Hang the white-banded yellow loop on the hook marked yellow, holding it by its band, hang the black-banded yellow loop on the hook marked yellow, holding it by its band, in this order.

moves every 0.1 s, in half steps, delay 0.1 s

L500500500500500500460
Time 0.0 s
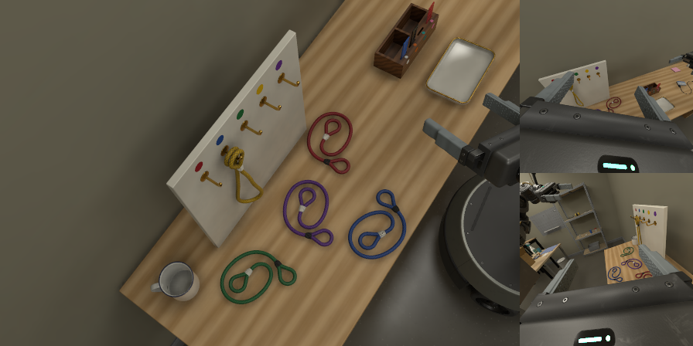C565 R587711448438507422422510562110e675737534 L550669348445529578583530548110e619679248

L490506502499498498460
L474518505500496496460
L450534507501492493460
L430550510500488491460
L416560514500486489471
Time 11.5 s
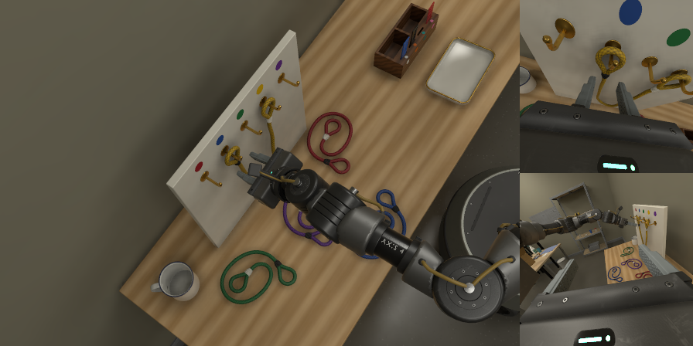C565 R587712448438507422422510562110e675737534 L460749368436554555557485581038e554708292

hold
hold
L494506505
L487512510
L481516515498498501500
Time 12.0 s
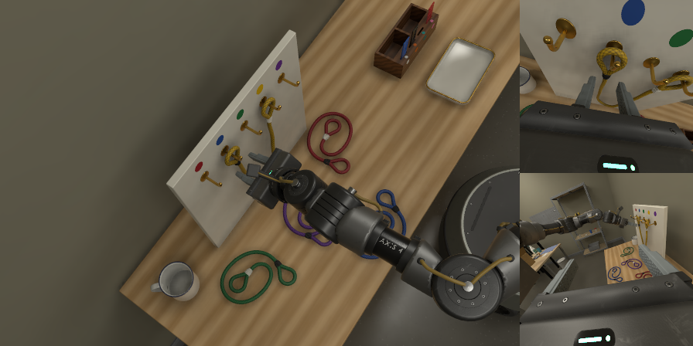C565 R587711448438507422422510562110e674737534 L459750368436554555557485581038e553708292

L481518515
L482518514
L485514511501498502500
L493506508
hold
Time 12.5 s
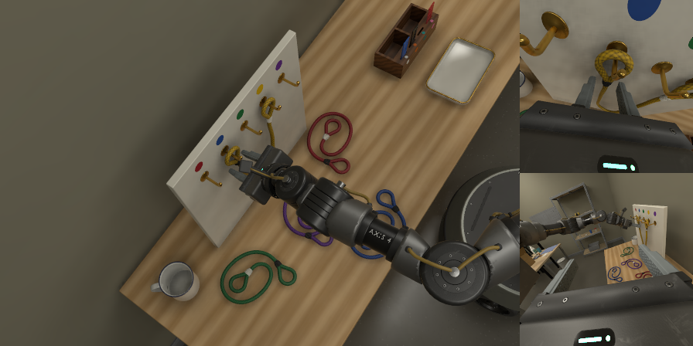C565 R587712448438507422422510562110e674737534 L454754372435554554556486582038e550711298

hold
L500500500500500500462
hold
L500500500
hold
hold
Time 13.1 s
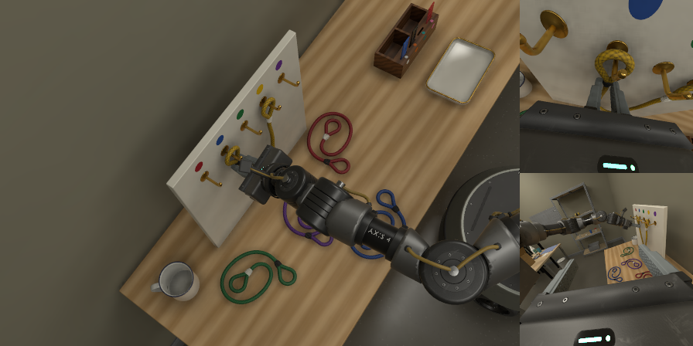C565 R587712448438507422422510562110e674737534 L454754372435554554556486582016e550711299

hold
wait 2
L503488497
L506478493
L514474487496500502500
L522476481495502502500
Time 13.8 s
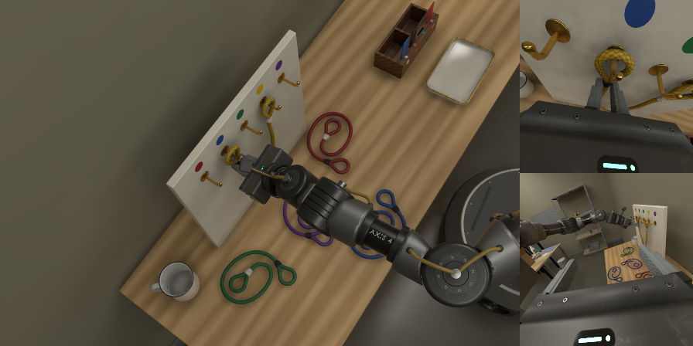C565 R587712448438507422422510562110e674737534 L455751371435554554556486582015e551710298

L529480476493502503500
L532488473494502505500
L541496479494502505500
L549500491493502503500
L552500527493500503500
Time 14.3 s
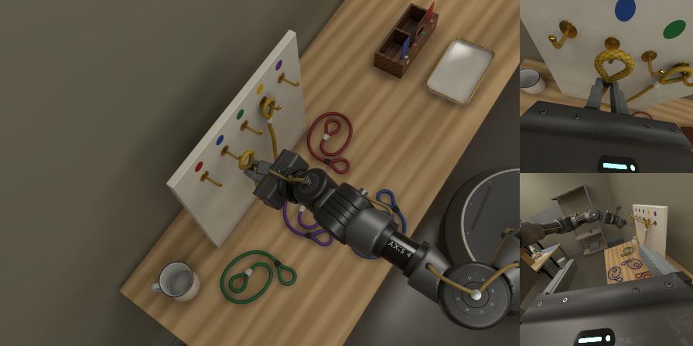C565 R587712448438507422422510562110e674737534 L464748366433554551558494582015e555707289

L554502561495500502500
L554502581496502502500e485506524
L550500583496502502500
L547498575496500502500
L544498568496500502500
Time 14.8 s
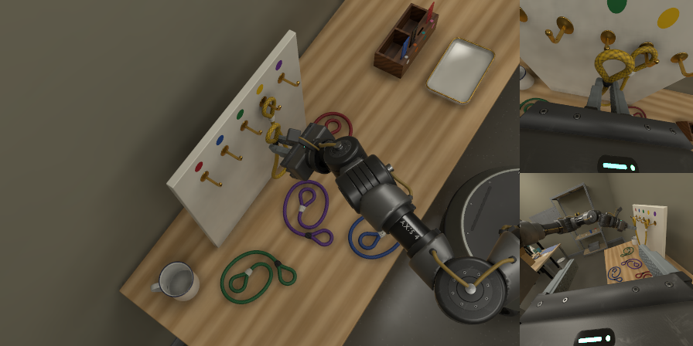C565 R587712449438507422422510562110e675737534 L477748382433555549558499581015e554708290

L534498551
L524500533498502501500
L513500518
hold
hold
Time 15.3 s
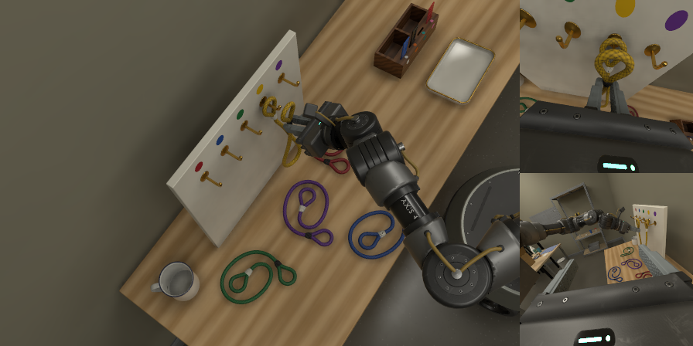C565 R587712448438507422422510562110e674737534 L484748392432555548559501581015e551710297

hold
hold
hold
hold
hold
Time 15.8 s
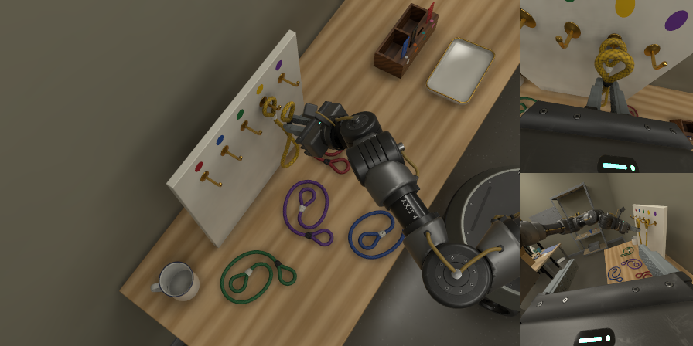C565 R587712448438507422422510562110e675737534 L483748392432555549559501581015e551710297

hold
hold
hold
hold
hold
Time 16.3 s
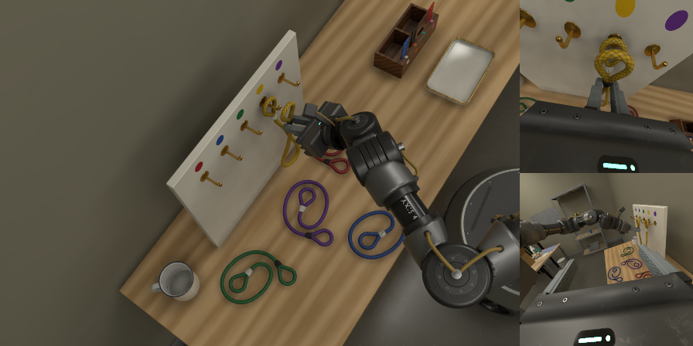C565 R587712448438507422422510562110e675737534 L483748392432555549559501581015e551710297

hold
L492500506499498503500
L483502512
L475502518
L473502519
L475504518
L480508513
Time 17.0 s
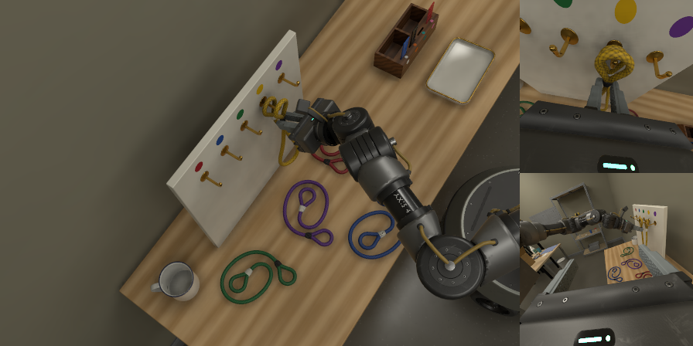C565 R587712448438507422422510562110e675737534 L479749395431555548558501581015e549711301

L486516508501500502500
L494524505
L498522501
L500516500
L500508500
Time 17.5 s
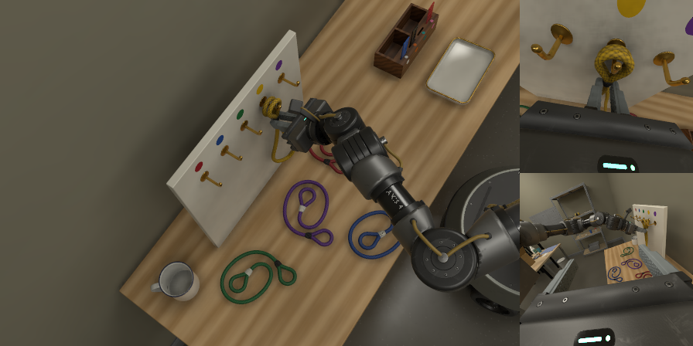C565 R587712448438507422422510562110e675737534 L476753397431554548558502581015e549714304

hold
hold
L500500500500500500523
hold
hold
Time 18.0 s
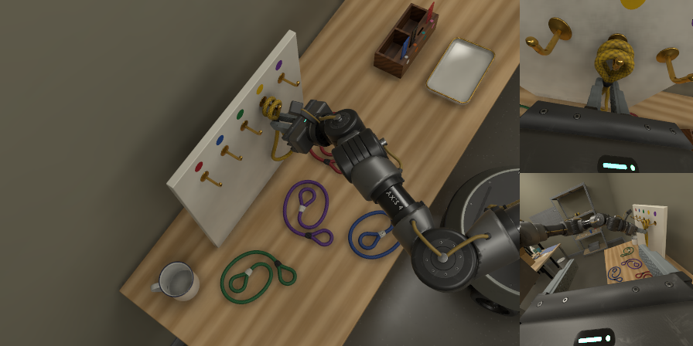C565 R587712448438507422422510562110e675737534 L476754397431554548558502581015e549715304

hold
L504498498
L514492492
L525486482
L542476477
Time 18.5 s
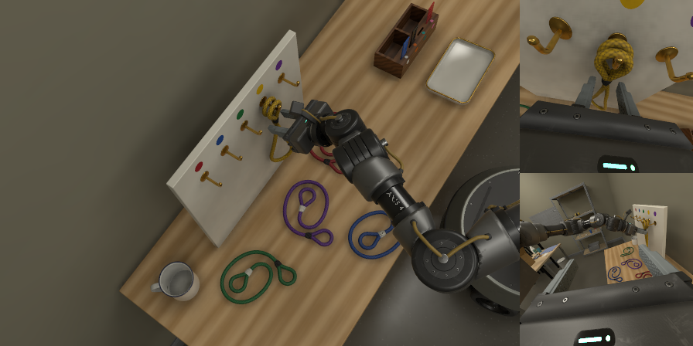C565 R587712448438507422422510562110e675737534 L477754396431554548558502581038e549714303

L558468478
L569458489
L577450501
L577450509
L569454508
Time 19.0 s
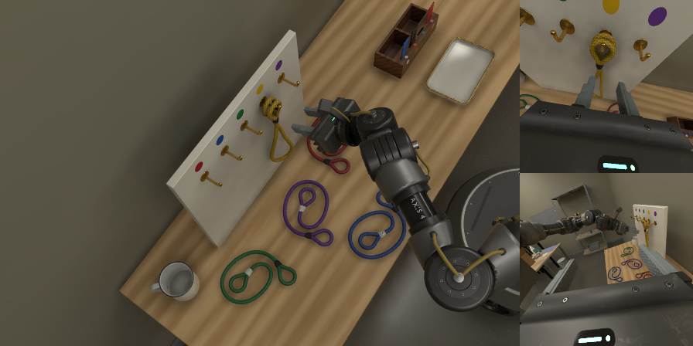C565 R587711448438507422422510562110e675737534 L492745393431554548558502581038e552709296

L553464507
L537476503e489474509
L519488503
hold
hold
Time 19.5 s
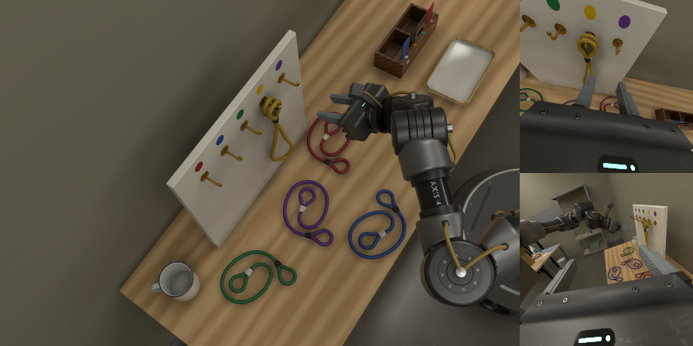C565 R587712448438507422422510562110e674737534 L504737394431554548558502581038e549704297

hold
hold
hold
hold
hold
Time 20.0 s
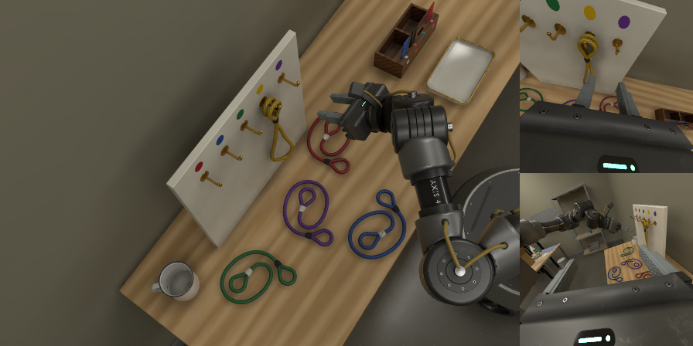C565 R587712448438507422422510562110e674737534 L504737394431554548558502581038e549703297

hold
hold
hold
hold
hold
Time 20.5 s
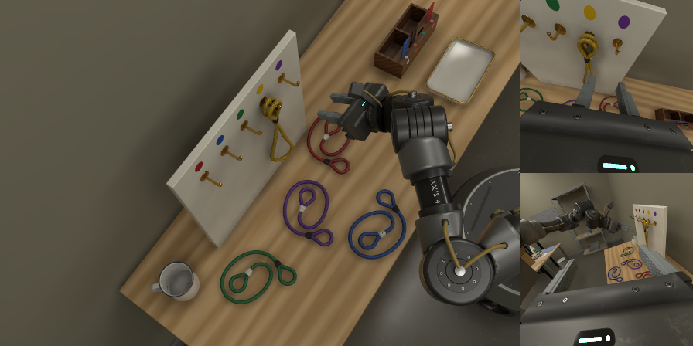C565 R587712448438507422422510562110e674737534 L504737394431554548558502581038e549703297

done
